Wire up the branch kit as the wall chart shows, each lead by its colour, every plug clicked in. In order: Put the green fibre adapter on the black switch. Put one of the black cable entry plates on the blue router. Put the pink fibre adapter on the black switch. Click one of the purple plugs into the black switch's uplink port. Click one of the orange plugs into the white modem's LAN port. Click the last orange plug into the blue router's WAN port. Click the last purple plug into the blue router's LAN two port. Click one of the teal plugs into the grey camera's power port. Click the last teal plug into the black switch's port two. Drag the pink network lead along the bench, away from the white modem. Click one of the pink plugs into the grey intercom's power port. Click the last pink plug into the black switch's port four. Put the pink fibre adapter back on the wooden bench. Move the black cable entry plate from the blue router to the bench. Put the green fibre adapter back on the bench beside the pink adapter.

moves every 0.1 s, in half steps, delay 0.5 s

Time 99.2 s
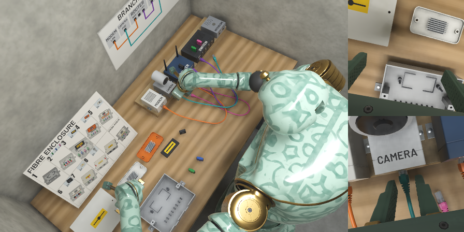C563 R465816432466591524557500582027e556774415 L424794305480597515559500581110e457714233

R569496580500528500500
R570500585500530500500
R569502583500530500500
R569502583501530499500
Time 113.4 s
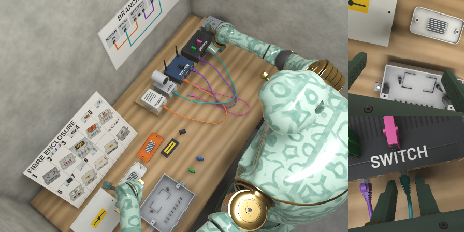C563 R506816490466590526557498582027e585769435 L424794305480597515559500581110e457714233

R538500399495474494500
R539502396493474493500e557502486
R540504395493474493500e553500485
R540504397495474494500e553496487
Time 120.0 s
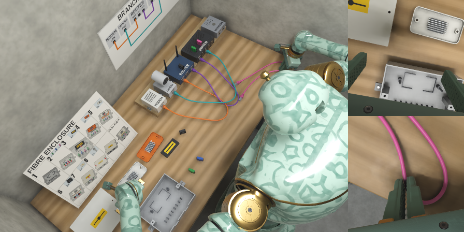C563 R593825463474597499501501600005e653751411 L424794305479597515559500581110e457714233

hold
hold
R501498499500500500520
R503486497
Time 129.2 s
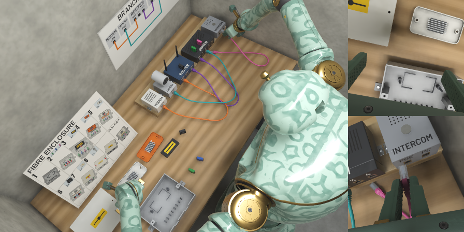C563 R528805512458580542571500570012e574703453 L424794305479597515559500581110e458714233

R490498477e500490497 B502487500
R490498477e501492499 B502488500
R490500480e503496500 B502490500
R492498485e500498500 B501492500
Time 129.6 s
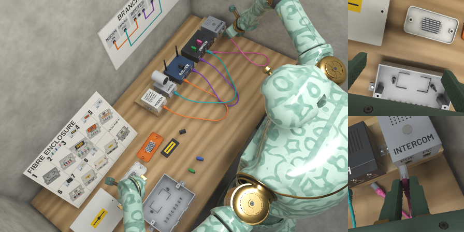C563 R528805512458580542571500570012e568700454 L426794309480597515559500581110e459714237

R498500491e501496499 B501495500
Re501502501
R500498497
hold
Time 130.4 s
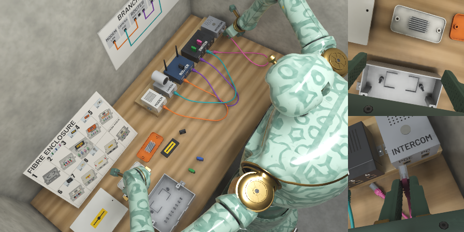C563 R528806512458581542571500570012e571698461 L429794316479597515559500581110e463714244

R494498487e499496499 B501494500
R493500483e500498500 B502490500
R491502481e499496499 B502488500
R493502480e501494499 B502488500
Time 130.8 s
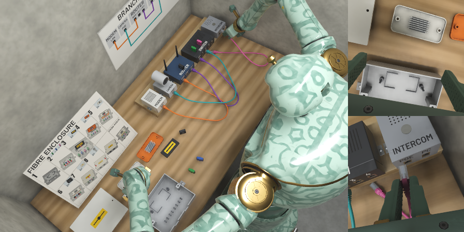C563 R528806512458580542571500570012e571698461 L429794316479597515559500581110e463714244

R490496477e503496500 B502488500
R489496478e501494499 B502489500
R494500484e503498500 B501491500
R498500491e500500500 B501494500
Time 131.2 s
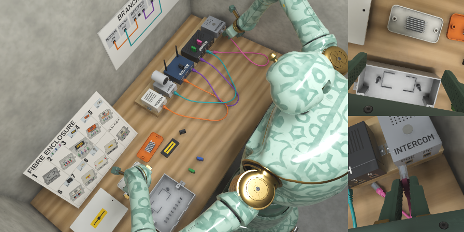C563 R528806512458580542571500570012e571697462 L431794319479597515559500581110e464714246

hold
hold
hold
hold
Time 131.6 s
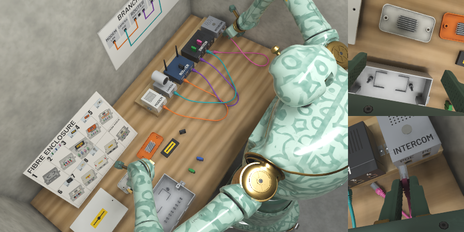C563 R528805512458580542571500570012e574696467 L433794323479597515559500581110e466714251

hold
R503512503
R502524506
R505528509
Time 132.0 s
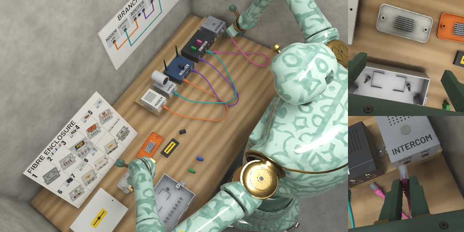C563 R528805512458581542571500570012e575696468 L433794324479597515559500581110e467714252

R505518506
hold
hold
hold
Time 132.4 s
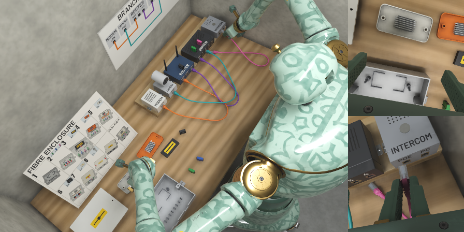C563 R529807512458581542571500570012e575697469 L433794324479597515559500581110e467714252

hold
hold
R500498500 L500496500
Re492496497 Le502512496
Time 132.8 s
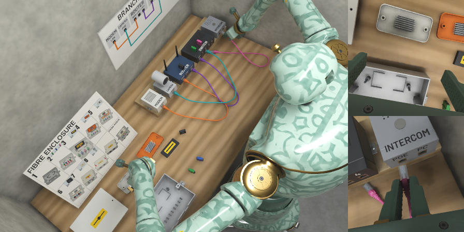C563 R529811514458581542571500570012e575701470 L433794324479597515559500581110e467714252

R500496500e493498495 L501498499e503522492
Re500498497 Le505528490
Re503500497 Le505532490
Re503500497 Le503532492
R501500499e504504499 Le503534492
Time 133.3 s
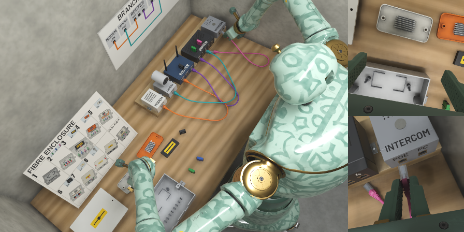C563 R529810514458581542571500570012e575701470 L433793324479597515559500581110e467714252

Re506504498 Le503532495
R501502501e506504498 L501502499e503530495
Re503504497 Le502524496
L500500500
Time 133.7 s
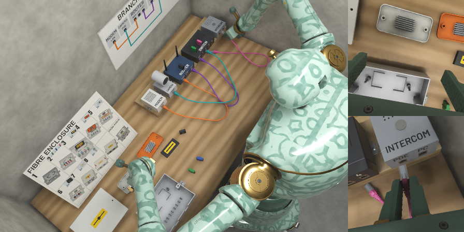C563 R529810514458581542571500570012e574701469 L433794324479597515559500581110e468720250

hold
hold
hold
hold
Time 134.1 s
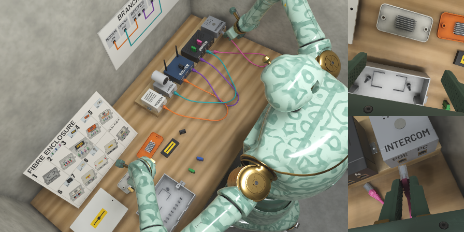C563 R529811514458581542571500570012e576702468 L433794324480597515559500581110e469727249

hold
R501500501
R504500504 B500502500
R505500509 B499505500
R506498513 B498508500
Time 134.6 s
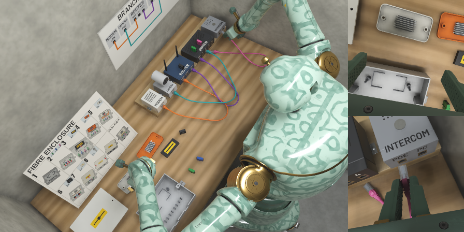C563 R529811514458581542571500570012e576702468 L433794324480597515559500581110e469729249

R509498516 B498510500
R512498519 B498512500
R513500523 B498513500
R513500526 B497514500
R513498526 B497515500
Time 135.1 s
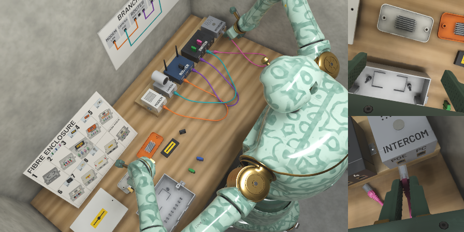C563 R529811514458581542571500570012e576702468 L433794324480597515559500581110e468729248

R514498525 B497515500
R511500525 B497514500
R510500523 B498513500
R511500522 B498511500
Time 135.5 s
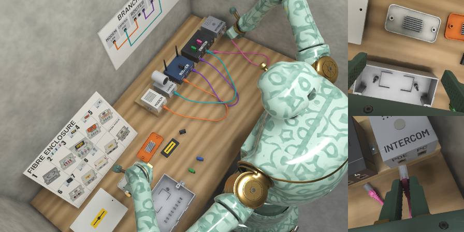C563 R529811514458581542571500570012e578704465 L431794319480597515559500581110e466729243

R509500516 B498509500
R506498513 B498508500
R505498509 L501498499 B499505500
hold
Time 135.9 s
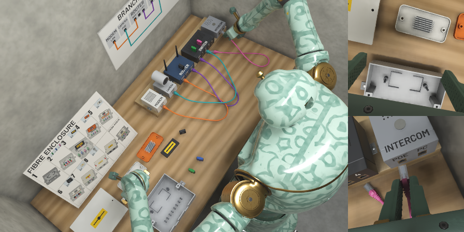C563 R529811514458581542571500570012e579707461 L428794313480597515559500581110e464729237

hold
hold
hold
hold
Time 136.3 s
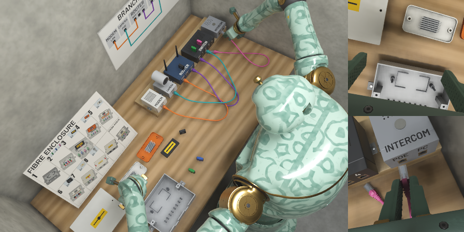C563 R529811513458581542571500570012e580708458 L426794309480597515559500581110e462729233

R501512501
R501524504501500499500
R497526508
R490518509
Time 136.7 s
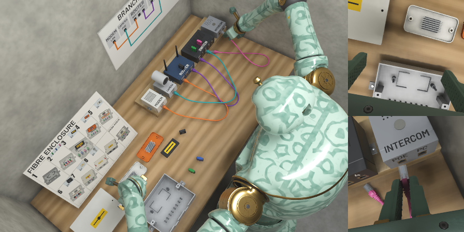C563 R529811514458581542571500570012e581709458 L426794309480597515559500581110e462729233

R493510507
R493502504500502500500
R496500501
R497502500
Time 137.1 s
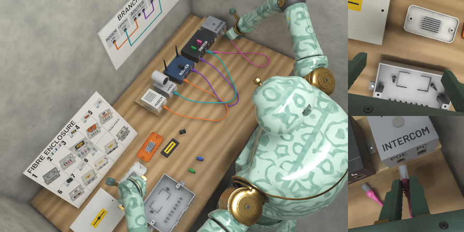C563 R529813514459581542571500570012e580711458 L426794308480597515559500581110e462729233

R497502500
R496502498e489498497
R497502497e487500498
R497502497499498499500e497502500
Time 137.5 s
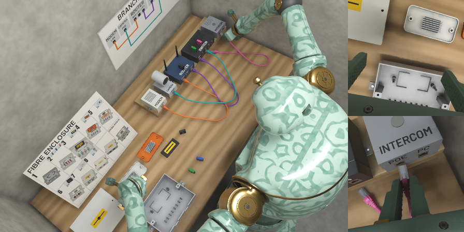C563 R527816516459581543572499570012e578714459 L426794308480597515559500581110e462729233

R497498500492488491500e525510507
R498494504485480484500
R500492508483476481500
R501490507484478479500
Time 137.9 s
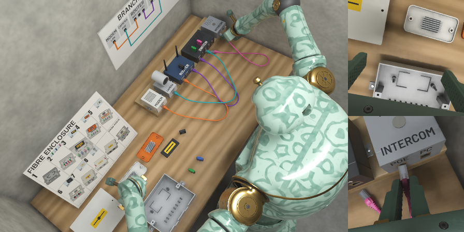C563 R526817516459581543572499569012e576715458 L426794309480597515559500581110e462728233

R501492504491488487500
R501496501496496496500
hold
hold
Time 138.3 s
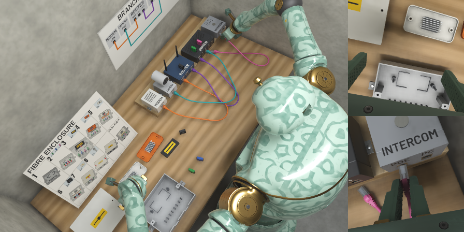C563 R526816516462585535567499575012e580717460 L426794309480597515559500581110e462729233

R496498504
R491498505
R488500505e476498497
R488498508e466494495
